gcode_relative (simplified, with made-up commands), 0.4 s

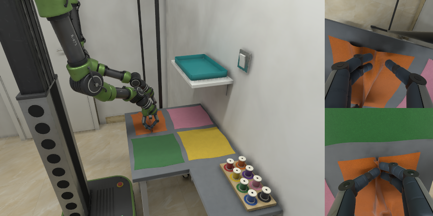R 399 33 32, 0 0 -100, -100 0 0, 0, tips 0 -6 142, 12 8 144, -12 9 145. L 417 235 41, 0 0 -100, 99 16 0, 25, tips 0 22 145, 12 -21 146, -12 -20 146. Base. Camera 263 -1042 777, 17 85 -50, 98 -21 -3

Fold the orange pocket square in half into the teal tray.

T2 G91 G1 X34.4 Y-2.5 Z-5.0 A0.0 B0.0 C0.0 S24.6
